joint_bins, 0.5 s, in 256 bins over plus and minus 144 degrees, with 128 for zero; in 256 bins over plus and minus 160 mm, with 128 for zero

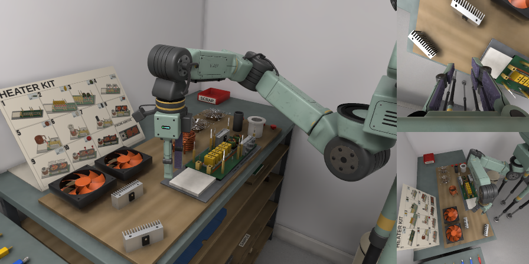R joints 20 110 -73 106 -66 100 64, 582 265 144, 0 -1 -100, 44 -90 1, 37. Torso joints 618. Base. Camera 203 724 514, 50 -75 -42, -82 -57 4

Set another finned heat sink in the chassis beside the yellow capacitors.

114 125 123 121 123 127 108 78 128 128 128 128
